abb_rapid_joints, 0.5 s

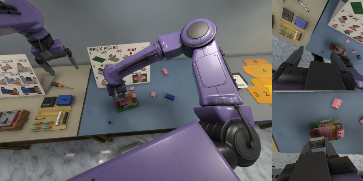R joints 112 21 56 105 -55 -71 99, 443 -51 132, 0 0 -100, -8 -100 0, 46. L joints 148 -3 14 79 18 -82 38, 560 145 339, 0 0 -100, 0 -100 0, 94. Torso joints 772. Base. Camera 114 -27 694, 50 -21 -84, -38 -92 0
T_ROB_R: MoveAbsJ [112.3,20.8,55.5,105.4,-54.8,-71.4,98.7], vmax, fine, tool0;
T_ROB_R: g_MoveTo 46.4;
T_ROB_L: MoveAbsJ [148.2,-2.7,13.6,79.1,18.4,-82.2,38.4], vmax, fine, tool0;
T_ROB_L: g_MoveTo 94.0;
Set_torso [772.1];
Set_base [0.0,0.0,0.0];

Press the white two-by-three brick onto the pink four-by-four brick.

T_ROB_R: MoveAbsJ [109.8,20.1,54.0,103.9,-57.8,-68.5,97.7], vmax, fine, tool0;
T_ROB_R: g_MoveTo 36.5;
T_ROB_L: MoveAbsJ [148.3,-2.7,13.6,79.2,18.4,-82.1,38.4], vmax, fine, tool0;
